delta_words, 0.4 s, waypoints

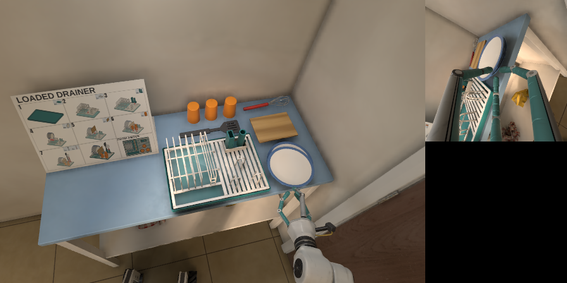R 325 844 328, 13 42 90, -6 91 -42, 18, tips 0 -16 200, 13 8 199, -14 8 199. Base. Camera 899, 4 84 54, 100 -5 0

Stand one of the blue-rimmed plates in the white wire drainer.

R right 4 down 13 away 34 tipaway 0 open 1i500500500m501500500 B500500500
